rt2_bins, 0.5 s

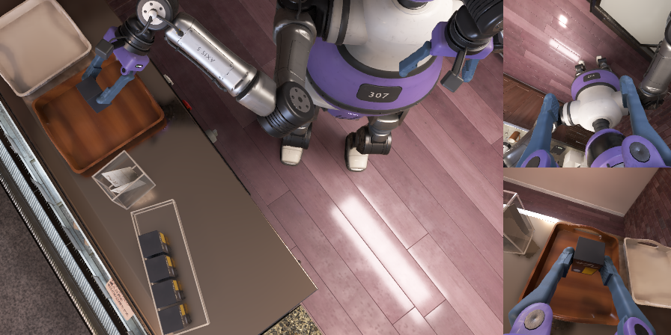R 362 -651 106, 54 -62 -57, -75 -66 0, 42. L 308 -7 191, 0 0 -100, 0 -100 0, 100. Camera 718 -308 953, -25 -2 -97, -9 100 0

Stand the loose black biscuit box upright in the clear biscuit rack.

0 148 184 156 128 128 114 152 128 128 128 128 128 128 0
